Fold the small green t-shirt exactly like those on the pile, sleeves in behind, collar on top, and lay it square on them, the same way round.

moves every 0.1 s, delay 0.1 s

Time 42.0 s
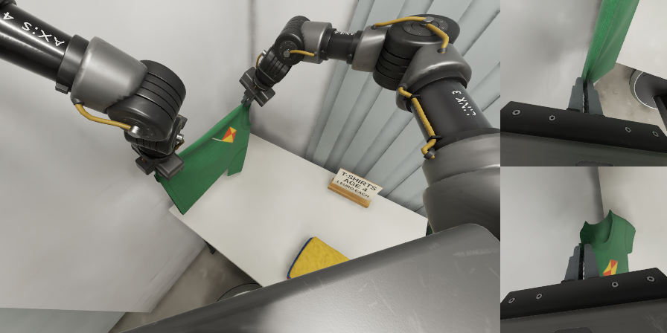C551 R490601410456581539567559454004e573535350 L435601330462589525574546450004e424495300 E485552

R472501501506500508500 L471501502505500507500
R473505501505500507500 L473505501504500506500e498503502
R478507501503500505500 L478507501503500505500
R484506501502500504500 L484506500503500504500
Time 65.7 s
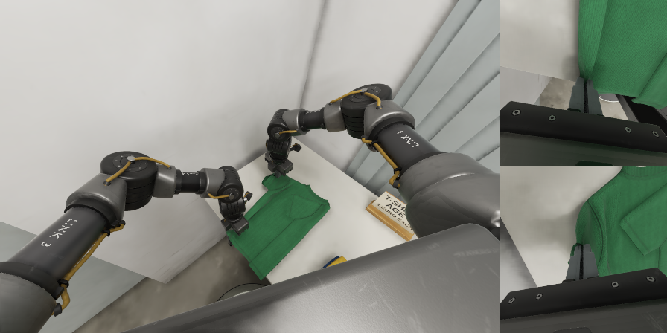C551 R529670376509599509566501425002e568566349 L485683321500600500566500425003e434582310 E485552

R513492486505500504500 L503497496
R513493485505500505500 L504497496501500501500
R513494484505500505500 L504498495
R513495485505500505500 L504498495
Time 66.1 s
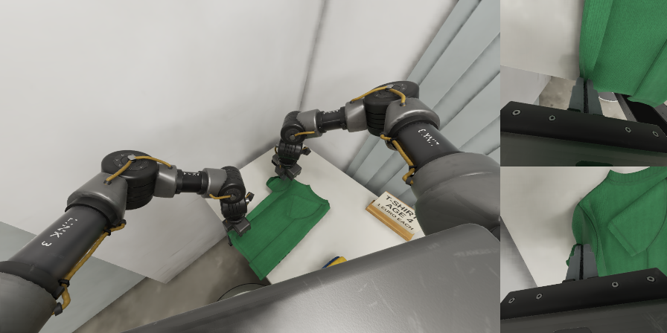C551 R534666370504599515566509425002e581564348 L486682319500600501566501425003e435582310 E485552

R511497487504500504500 L503499496
R508499490503500503500 L502499497
R504500495 L501500498501500501500
R501500498
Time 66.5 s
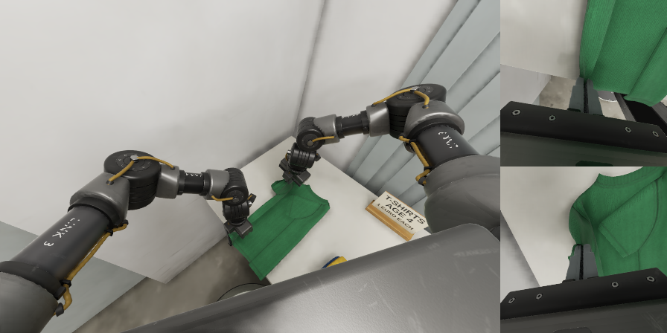C551 R539665365498598520565517426002e591564345 L487681318499600501566501425003e436582310 E485552

L500500500
hold
hold
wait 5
R503500497502500501500 L500500499
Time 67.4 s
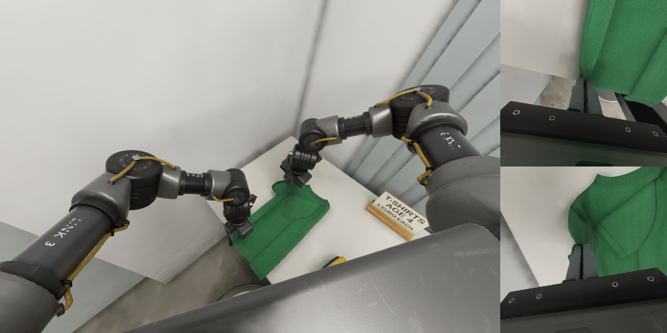C551 R539665364498598521565517426002e592564345 L488681317498600502566503425003e437582310 E485552

R506500494504500503500 L501500498
R509501490506500505500e523501490 L503500496501500501500
R511501487507500507500 L504500496502500502500
R512502486507500507500 L504500496502500502500
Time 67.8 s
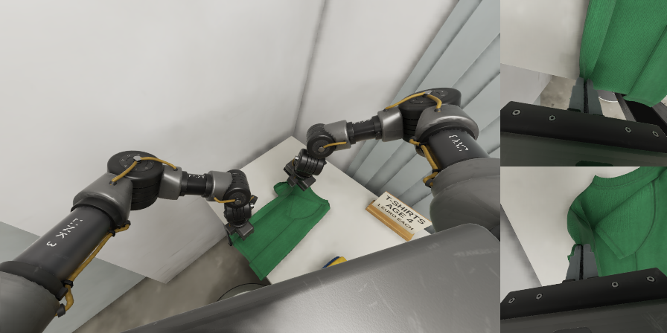C551 R542665361493596527564525427002e598564342 L489682316498600503566504425003e437582310 E485552

R512503486507500507500 L503500496502500502500
R511503487508500507500 L503500496502500502500
R511504487508500507500 L503501496502500502500
R511506487507500507500 L503501496502500501500
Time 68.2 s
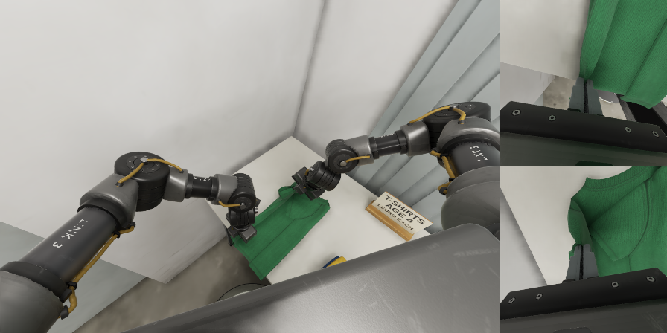C551 R546667356484592536561538430002e611567335 L490682315495600505566508425003e440583309 E485552

R511507487507500506500 L503501496502500501500
R511508487507500506500 L503502496
R510510488507500506500 L503503496501500501500
R509511490508500507500 L503503497501500501500
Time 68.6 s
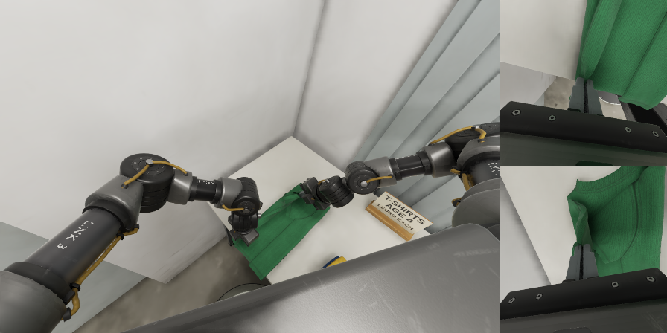C551 R551670351477586544557549434002e622572325 L491682314493599507565510425003e443584309 E485552

R509512490508500507500 L502503497502500502500
R509513491508500507500 L502503498
R508514492508499507500 L502504497502500501500
R505515493508499507500 L501504498502500501500
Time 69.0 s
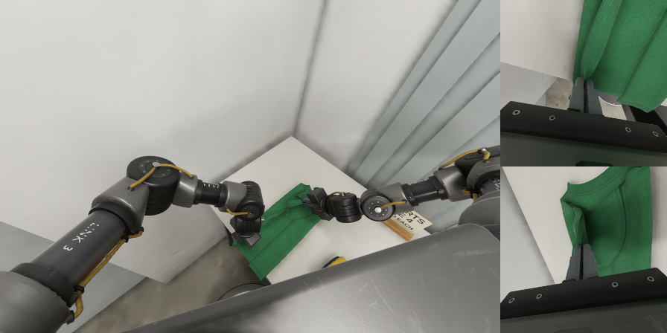C551 R555675347469579553552561440002e629579315 L492684313491599510565513425003e445585308 E485552

R504516494508500507500 L501505498
R503516496508500507500 L501505499501500502500
R503517496508500507500 L501505498501500502500
R502514497507500506500e492520495 L500503499
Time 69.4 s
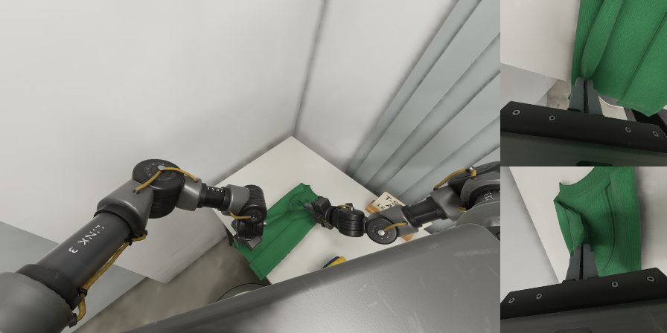C551 R557681345461570561546571447002e629587309 L493686312489599511565516425003e448586307 E485552

R501511498505500504500 L500502500501500501500
R500505500503500502500
R499502500 L500501500501500500500
hold
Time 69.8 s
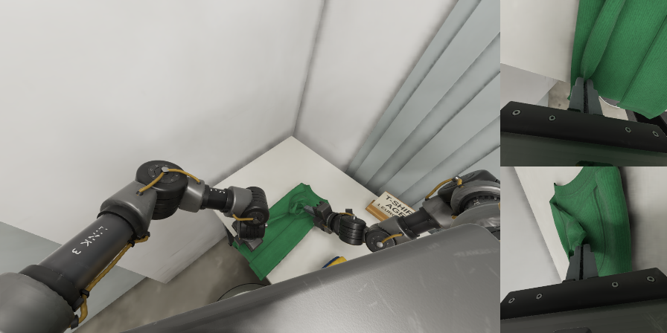C551 R557685344458564565542577452002e627593307 L493686312488599512565517426003e449587307 E485552

hold
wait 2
R500499500500500500524 L500499500500500500522
R500498500500500499500 L500498500
R501497499498500498500 L500499499498500499500
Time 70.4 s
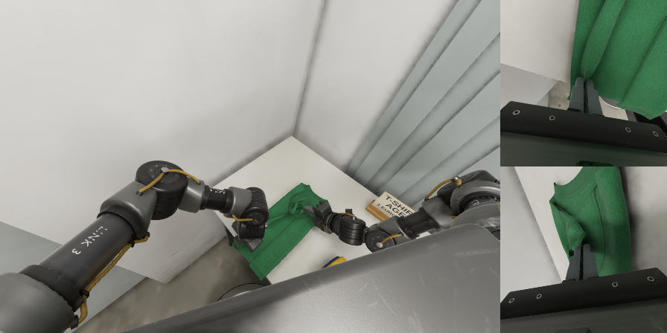C551 R557685344458564565542577451002e627593307 L493686312488598513565517426003e449587307 E485552

R502496497497500497500 L501500498497500497500
R506496492495500495500 L504500494496500496500
R510497487492500493500 L509499489495500496500
R514496484491500493500 L513499485495500496500
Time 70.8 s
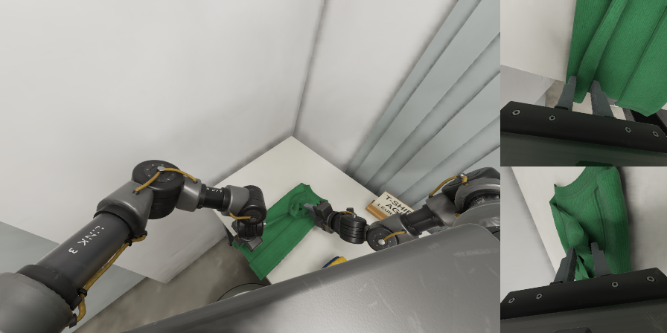C551 R558684343461568562545573448026e628590308 L494686311492599509565513425025e447587307 E485552

R514496484492500493500 L514499485495500496500
R514496485492500493500 L512498486496500496500
R511494488491500493500 L509497488497500497500
R508492490491500492500 L506496491498500498500
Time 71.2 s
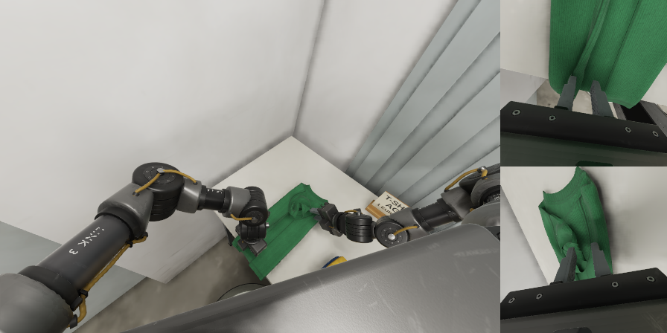C551 R564682337469578554552561441026e633583307 L499686305497600503566504425025e447588307 E485552

R506491492491500492500 L504495495498500498500
R504489495492500493500 L503492498
R504487498492500493500 L501490499
R505485500492500493500 L501486500
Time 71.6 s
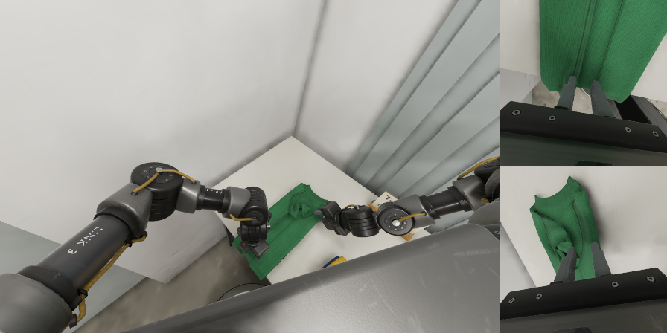C551 R567678333477587544558548434026e635576309 L501683303500600500566500425025e447588307 E485552

R505483500492500493500 L500484501
R506481501492500493500e493480517 L500480501
R506480502492500493500e492480519 L500479500
R505482503493500495500e491483516 L501481501
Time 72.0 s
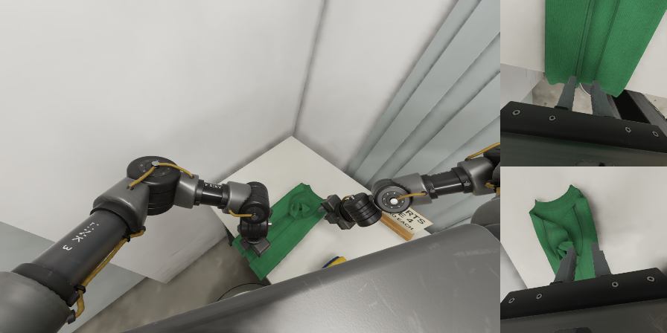C551 R569672333486593534562535430026e634569313 L501677303500600500566500425025e446584309 E485552

R505486502495500496500 L501486501
R503493501497500497500 L500492500
hold
R500500500
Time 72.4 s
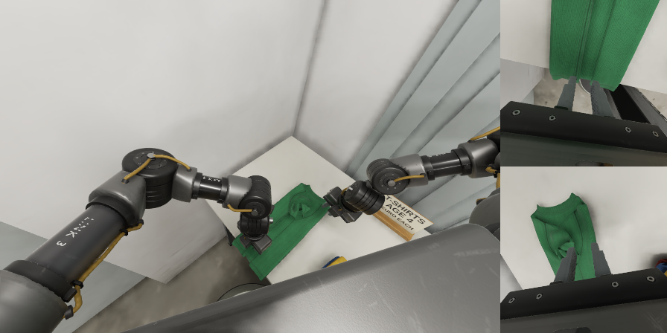C551 R572666334491596528564527428026e632563318 L502671303500600500566500425025e446580310 E485552

L500500500
hold
R497500502499500499496
R492501507497500498500
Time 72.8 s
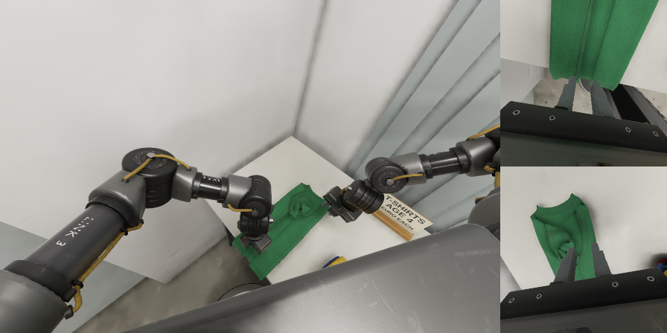C551 R572666334492596527564526427026e631563318 L502671303500600500566500425025e446580310 E485552

R484503513495500497490
R478506518493500496500
R474508521492500494494
R474510521492500494500
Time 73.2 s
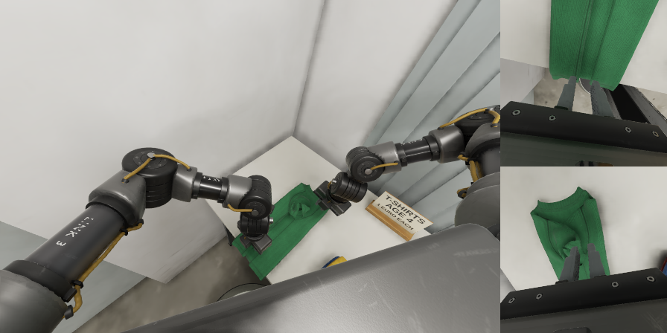C551 R565668340496598520565517426010e622564328 L502671303500600500566500425025e446580310 E485552

R475511520492500494491
R476512519491500494500
R475513520492500494500
R474514521493500495500e451507519
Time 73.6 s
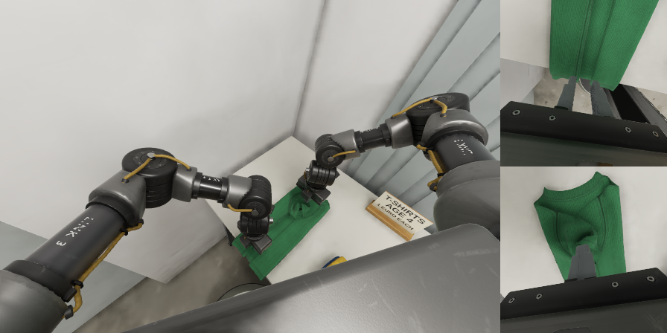C551 R554672348505600508566503425000e602566340 L502671303500600500566500425025e446580310 E485552

R475517520494500495500
R480520516495500496500
R489521508497500497500
R497520502
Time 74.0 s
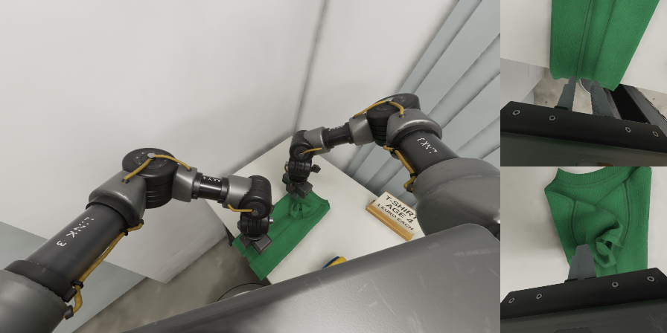C551 R546680355512599500565492425000e584570346 L502671303500600500566500425025e447580310 E485552

R502515498
hold
hold
hold
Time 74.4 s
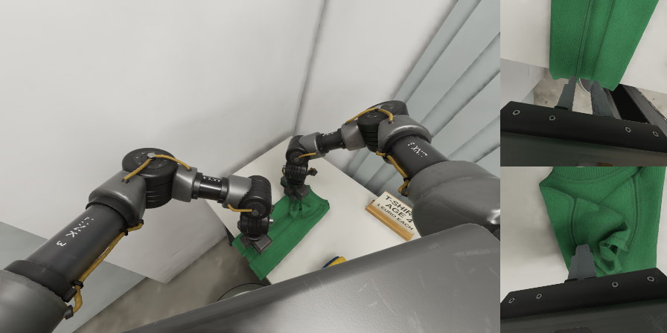C551 R545685355512599499565492425000e580575345 L502671303500600500566500425025e446580310 E485552

hold
R500500500
R501501499
R503501496
R506501492
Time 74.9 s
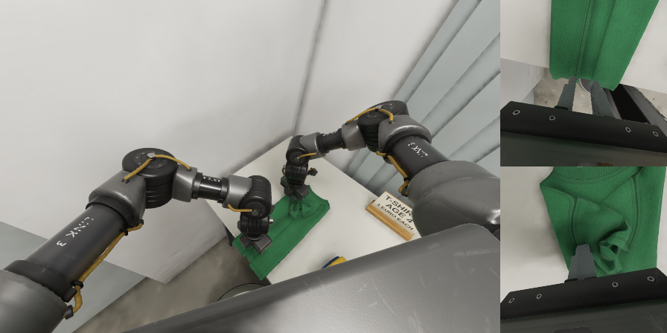C551 R545685355512599500565492425000e581575345 L502671303500600500566500425025e446580310 E485552

R509501489
R511501488
R511501488
R511501488501500500500
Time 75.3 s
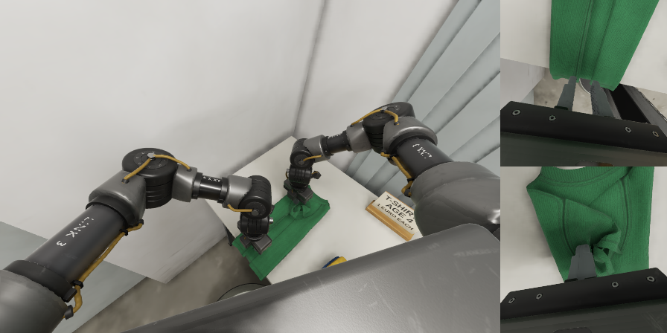C551 R549686351512599500565492425000e585575344 L502671303500600500566500425025e446580310 E485552

R510500488502500501500
R511500488502500502500
R511500488502500502500
R511500488502500502500
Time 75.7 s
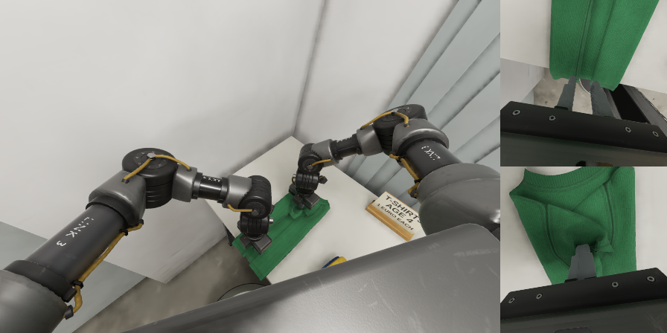C551 R553686346511599502566494425000e591575342 L502671303500600500566500425025e446580310 E485552

R511500488502500502500e517497494
R512500488503500503500
R511499489503500503500
R511500488504500504500
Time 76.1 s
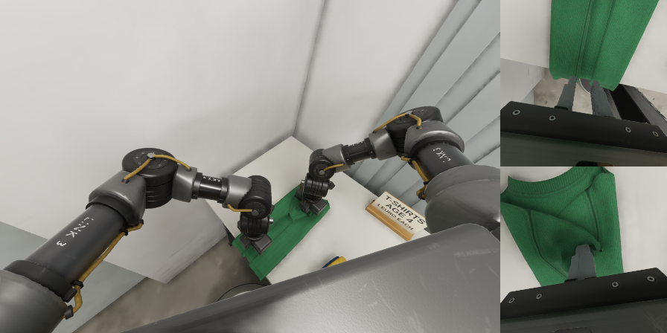C551 R558686342508600505566499425000e598575340 L502671303500600500566500425025e446580310 E485552

R511499489505500504500
R512499489506500505500
R511499489506500506500
R511499490506500505500
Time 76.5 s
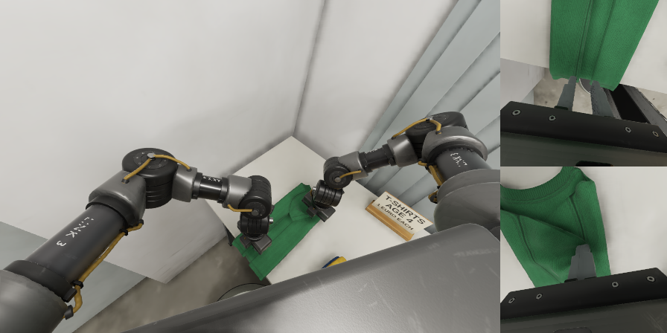C551 R562686337502599512566508425000e608575334 L502671303500600500566500425025e446580310 E485552

R510497491505500505500
R509494492504500504500
R510490493503500503500
R509487495502500502500e520494484
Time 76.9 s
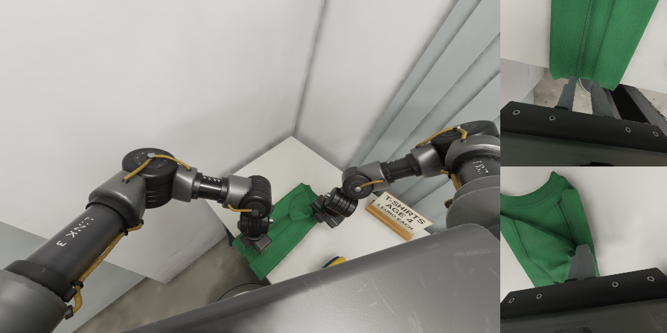C551 R567684333495598519565517426000e619574327 L502671303500600500566500425025e446580310 E485552

R507486497502500501500e518494486
R506485500e513493490
R505485501500500500500
R504485502499500500500
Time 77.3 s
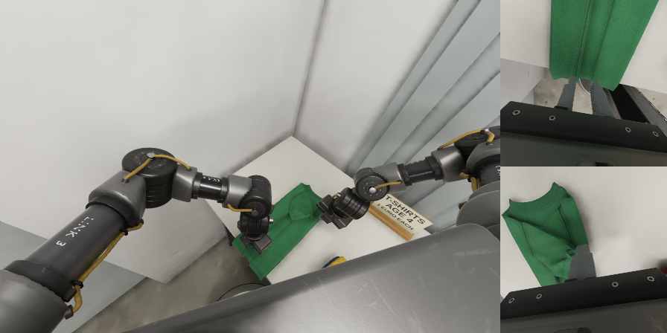C551 R570679332493597521564521426000e626571321 L502671303500600500566500425025e446580310 E485552

R503484502499500499500
R503484503499500499500
R504484503499500499500
R504485502499500499500
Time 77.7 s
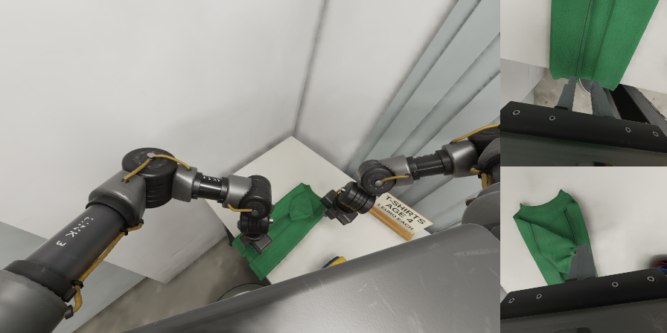C551 R572672333494598520564519426000e628567320 L502671303500600500566500425025e446580310 E485552

R503488502499500499500
R502493501
R501496501
hold
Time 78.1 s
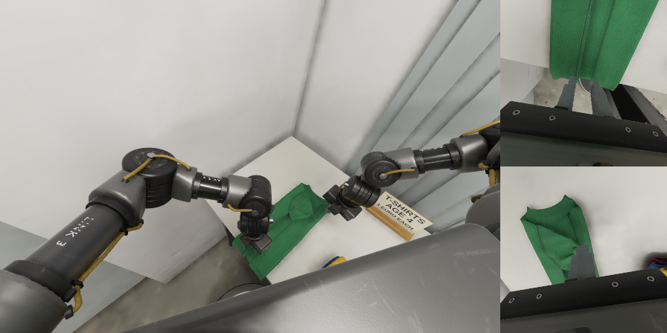C551 R573667334495598519565518426000e630564320 L502671303500600500566500425025e446580310 E485552

hold
hold
R500498500 L500498500
R499491500e499490502 L499491500e500490501
R499482500e499482502 L499482500e500481501
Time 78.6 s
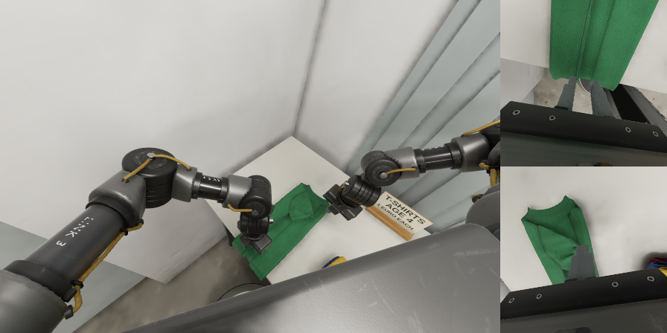C551 R573667334495598519565518426000e630563320 L502671303500600500566500425025e446580310 E485552

R499476500e499477501 L500476500e500476501
R500477499e500478500 L500477499e500478500
R500481499e499480500 L500480499e500480499
R500489500e499486500 L500489500e500487499
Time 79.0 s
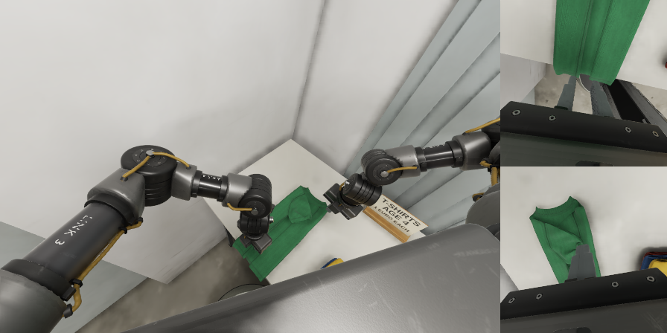C551 R573665334495598519565518426000e630562321 L502669303500600500566500425025e446579311 E485552

hold
R500500500
hold
hold
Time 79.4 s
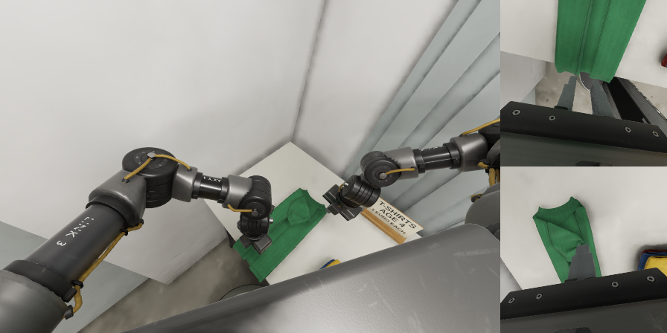C551 R573667334495598519565518426000e629563321 L502671303500600500566500425025e446580310 E485552

hold
B502500499
B512500494
B528500486
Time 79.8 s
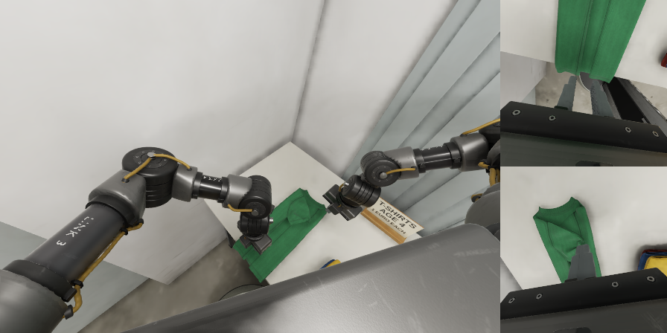C551 R573667334495598519565518426000e629563321 L502671303500600500566500425025e446580310 E485552

B542499479
B548499476
R500502504 B547499477
B536499483
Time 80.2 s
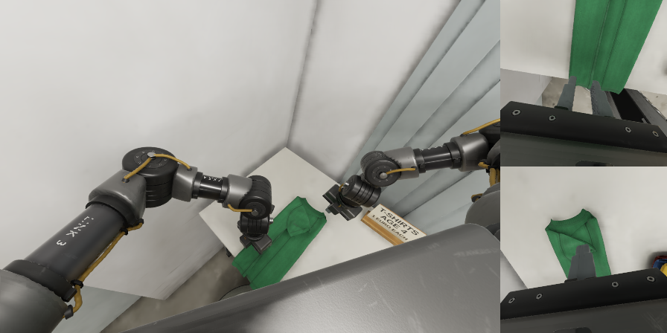C551 R573667334495598519565518426000e630563318 L502671303500600500566500425025e447580306 E485552

R501498496 B519500490
B506500494
B499500488
B499500476
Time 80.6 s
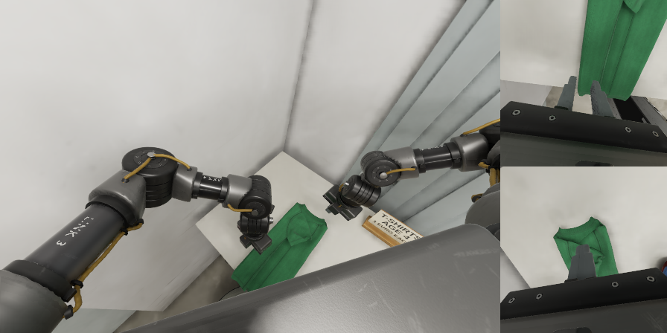C551 R573667334495598519565518426000e629563320 L502671303500600500566500425025e446580309 E485552

B500500464
R501502503 B500500454
B500500444
R502499498 B500500435
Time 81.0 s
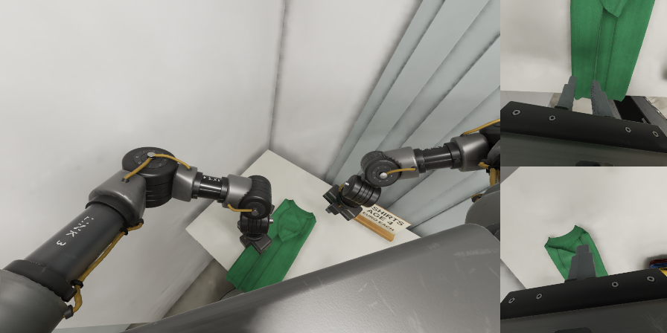C551 R573667333495598519565517426000e628563322 L502671302500600500566500425025e445579308 E485552

L501498497500501500500 B500500429
L501499498 B499500423
R500500500 B500500421
B500500418
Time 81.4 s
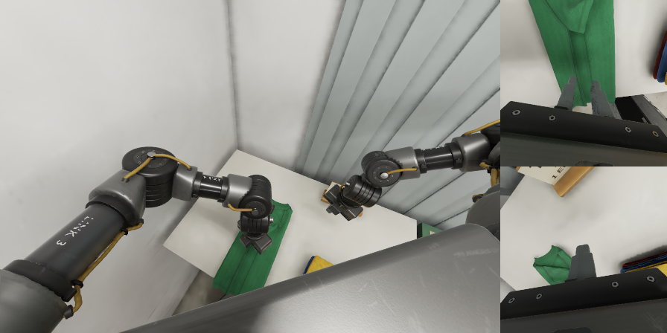C551 R574667334495598519565518426000e627563324 L502671303500600500565500424025e444579309 E485552

B500500418
B500500420
B500500422
B500500428
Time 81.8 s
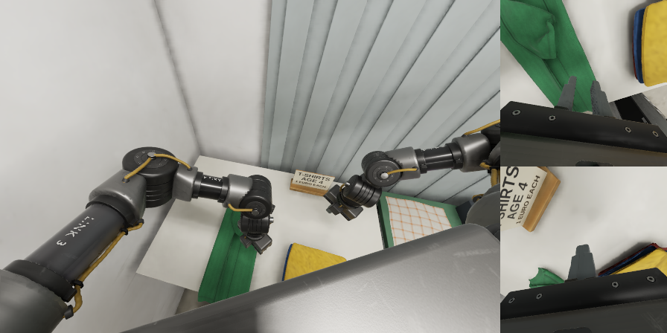C551 R574667334495598519565518426000e627563323 L502671303500600500565500424025e444580308 E485552

B500500435
B500500442
B500500452
R499500500 B500500462
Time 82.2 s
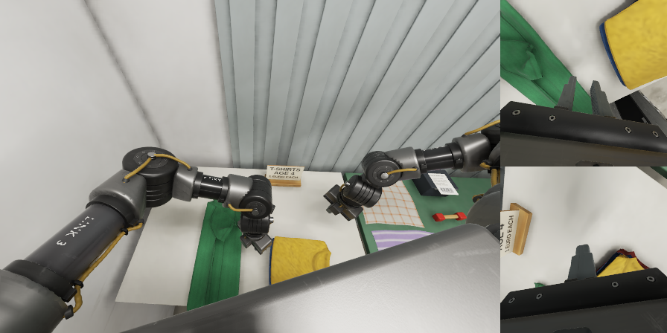C551 R574667334495598519565518426000e628563322 L502671303500600500565500424025e445579309 E485552

B500500474
R498499500 L498500500 B500500485
R497499501 L497500500500499500500
L498500500
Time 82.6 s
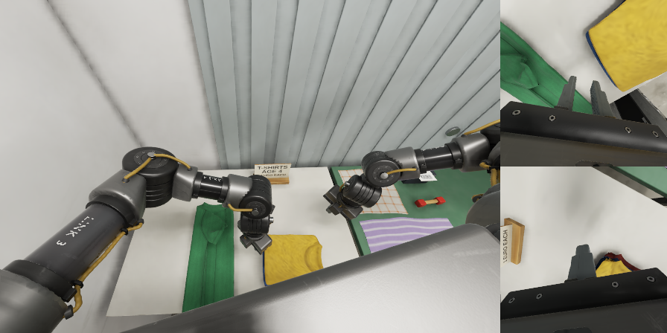C551 R573667334495598519565518426000e629563321 L501671303500600500565500424025e446580310 E485552

hold
hold
hold
hold
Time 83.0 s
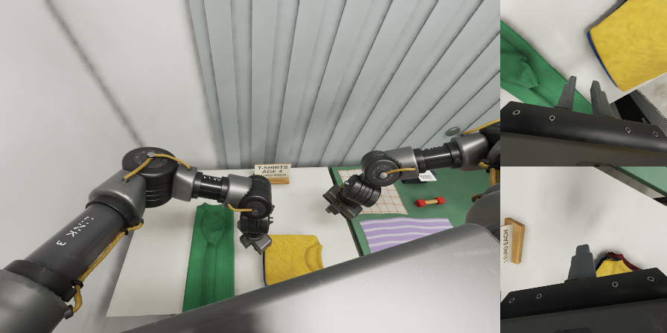C551 R573667334495598519565518426000e629563320 L502671303500600500566500425025e447580310 E485552

E516501
E543504
E570506
E580508
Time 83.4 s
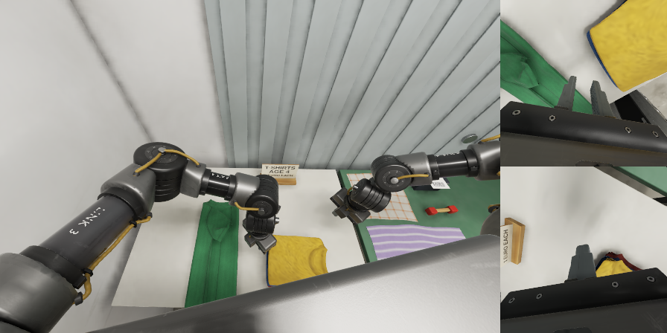C551 R582667327497598520558518420000e637563308 L508671303500600500559500419025e454579315 E490553

E566506
hold
hold
hold
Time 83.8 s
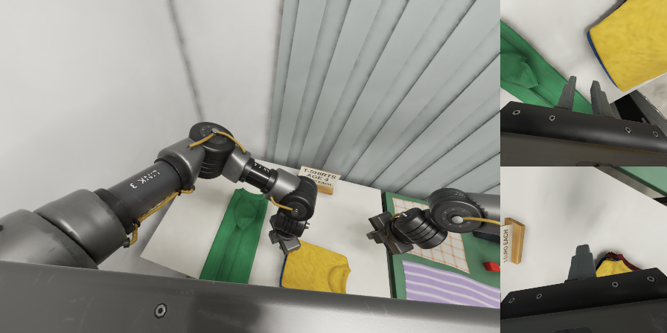C553 R603666303502598520535518408000e651563271 L525670299500600500536500407025e476579325 E505554

hold
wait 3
L500500501500499500500
L502499505499493499500
L505498512498482497500
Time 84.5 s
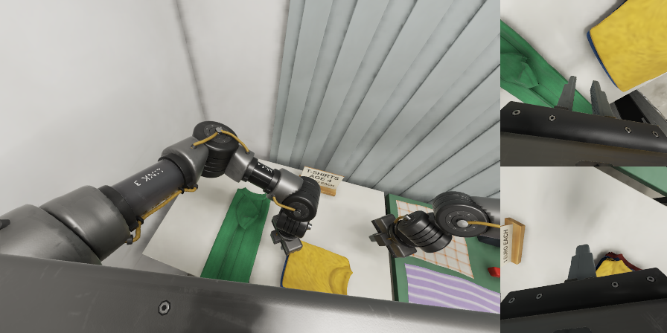C553 R604666302502598520534518408000e652563269 L526670299500600500535500406025e477579325 E506554

L506497523497470496500e481511505
L505496534496457495500e472516506
L500497546494447495500e465517507
L492498556492438495500e459518507
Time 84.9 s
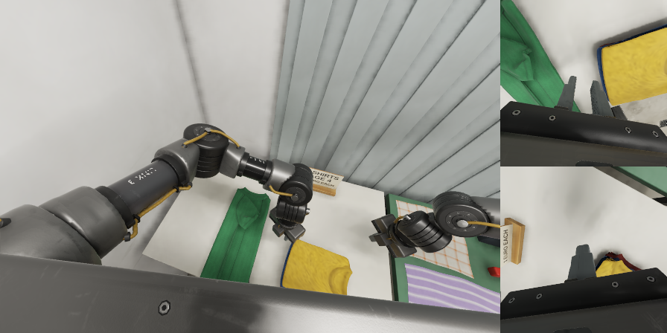C553 R604666302502598520534518408000e651563269 L528669307505600497568494427025e470583327 E506554

L480501562491433497500e455520505
L467503567490429498500e451520503
L455506563489431499500e450519500
L447509559489434500500e452516498
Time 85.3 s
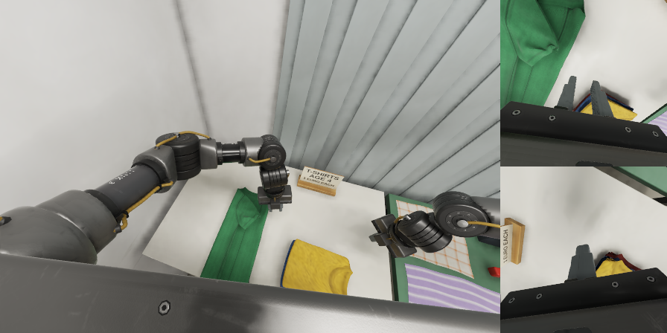C553 R604666302502598520534518408000e651563269 L521669331515599494598486513025e452590328 E506554

L443510550489440501500e457514496
L446509539491448502500e463511495
L454508528493460502500e470508495
L469506518495474501500e481505497
